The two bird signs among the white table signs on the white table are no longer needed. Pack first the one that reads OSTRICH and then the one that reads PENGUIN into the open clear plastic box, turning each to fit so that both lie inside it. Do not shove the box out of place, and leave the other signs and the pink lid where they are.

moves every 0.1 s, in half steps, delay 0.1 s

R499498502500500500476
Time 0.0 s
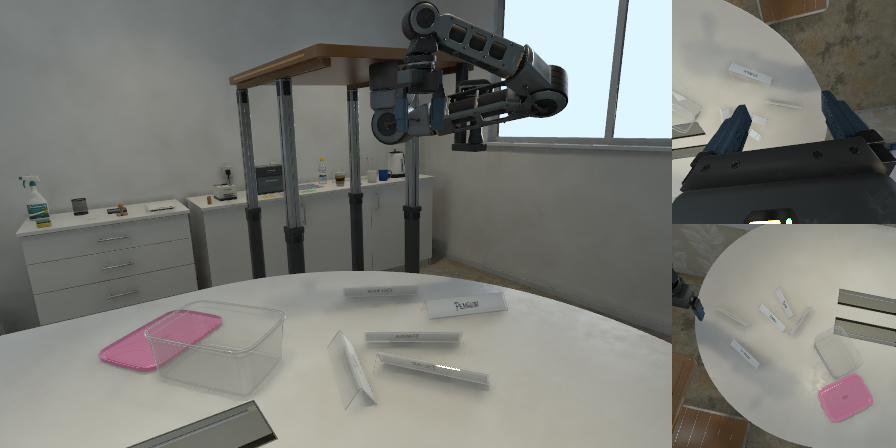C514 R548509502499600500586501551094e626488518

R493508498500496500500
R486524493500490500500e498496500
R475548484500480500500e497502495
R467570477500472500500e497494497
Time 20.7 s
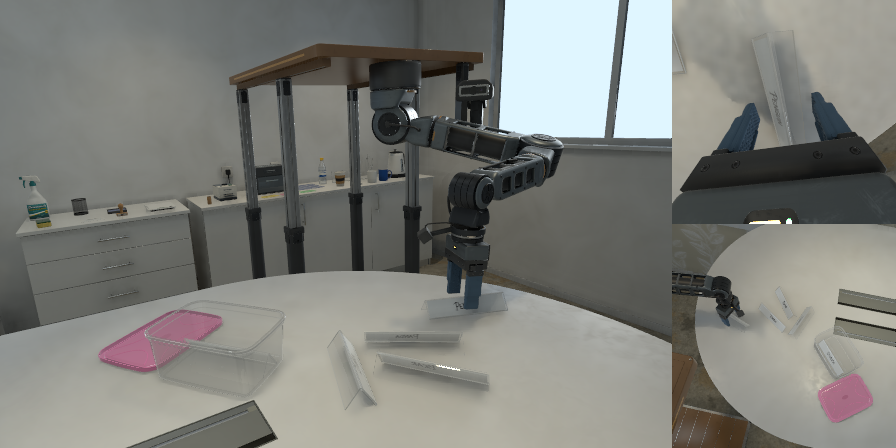C514 R562597458494600500483499599070e626528522

R500520502
R498508500
hold
hold
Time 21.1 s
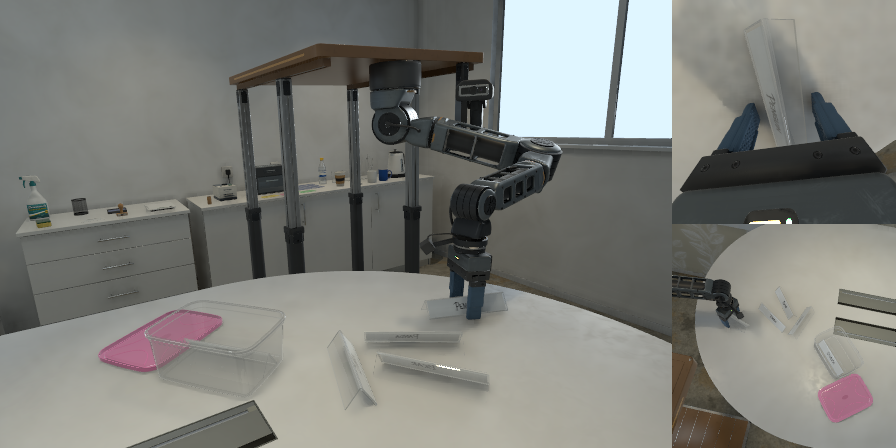C514 R563602458494600499483500598070e626531523

R498504500500500502460
R499504502500500502460
R499504502502500500460
R498504500502500500500
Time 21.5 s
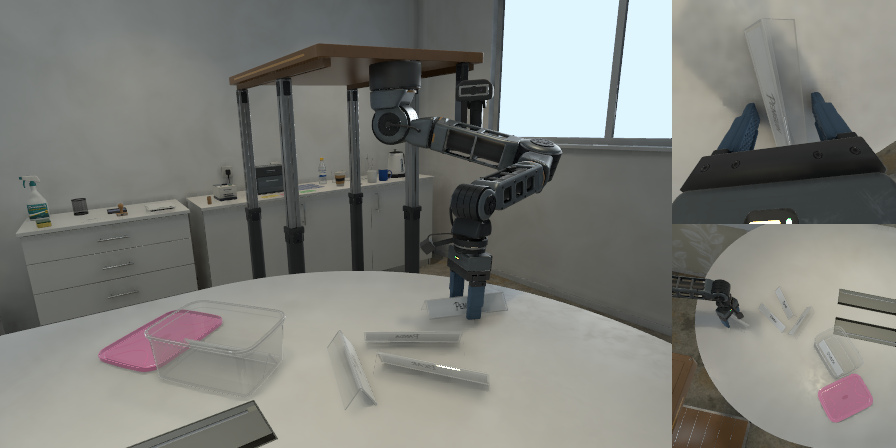C514 R563602458494600498483500598070e626531523

hold
R499504502500500502460
R497504505500500502460
R497504505502500501490
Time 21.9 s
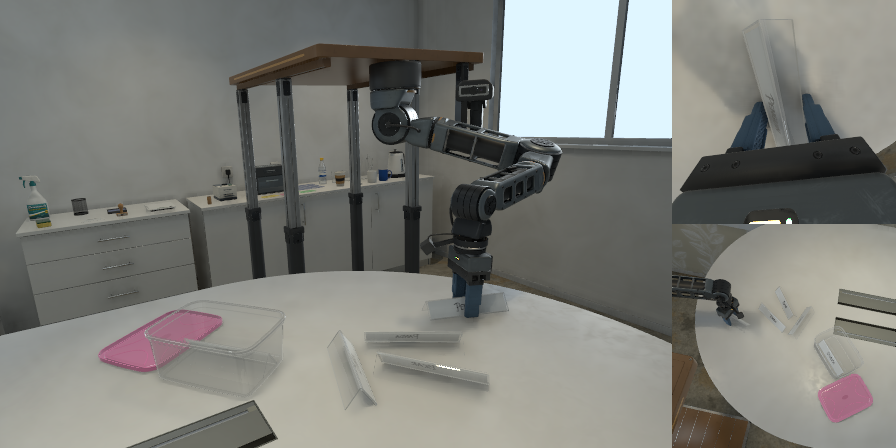C514 R563602457494600498483501599047e626531523

R497494505502500501490
R497474505500500500490
R496442501
R491412498e505454488
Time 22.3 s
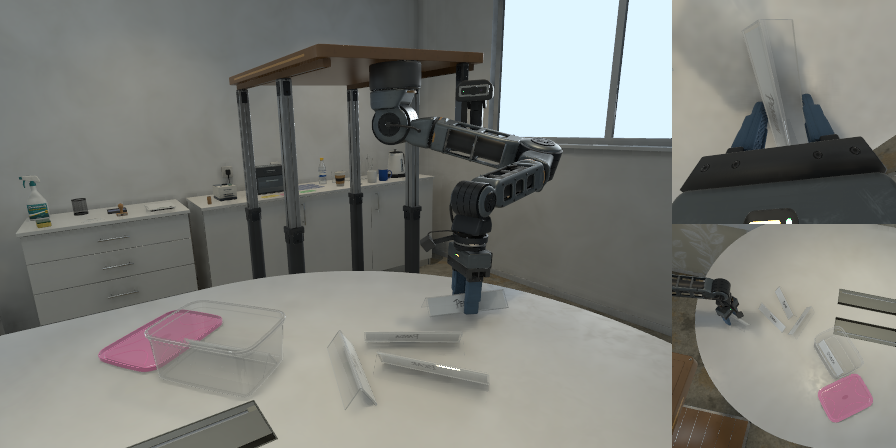C514 R563599458494600499483500599047e627530523

R473402492500502500500e497446474
R447410485500506502500e479448452
R422428477500510500500
R405450468500512500500
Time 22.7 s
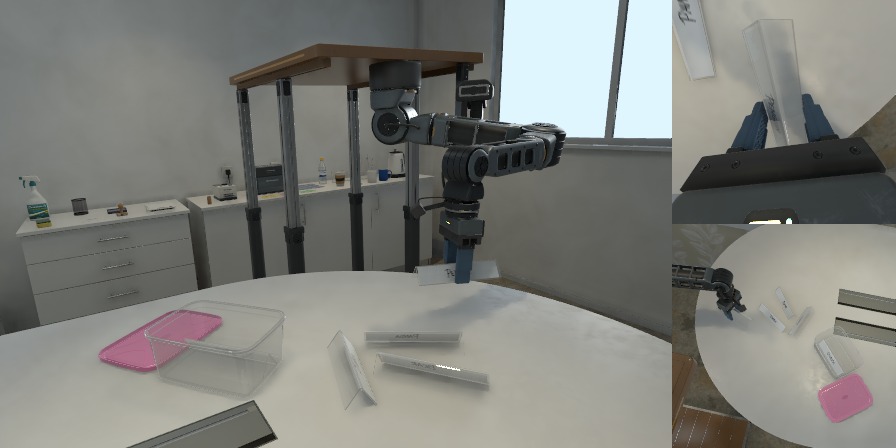C514 R555581455493600499486500599047e626520517

R397470466500512500500e431486416
R393482467500512500500e426490420
R390490466500514500500e421494423
R390494466498514500500e418498430
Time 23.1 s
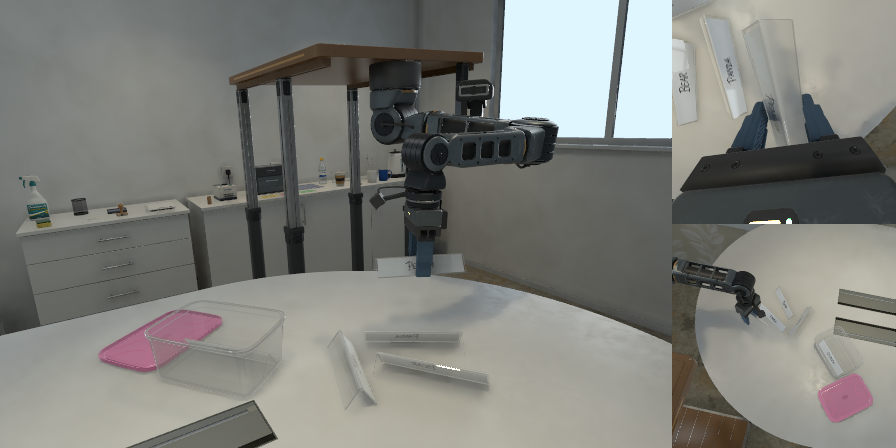C514 R534575448494600500495499600047e613516501

R390496466498514500500e413502435
R393496467499512502500e410498440
R393498467500512502500
R393498467498514500500
